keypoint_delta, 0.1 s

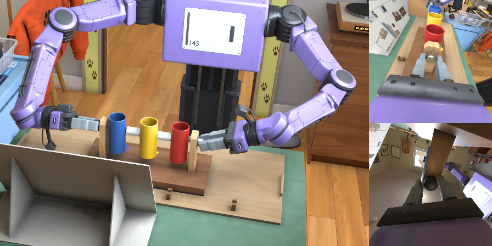R -187 932 1480, 99 0 -17, 16 43 89, 42. L 122 934 1426, -91 38 17, 18 0 98, 27. Base. Camera 1066, 4 52 85, 100 -7 0

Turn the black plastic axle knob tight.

R501500501502509516496492482 L500500500499499490502499510 B500500500
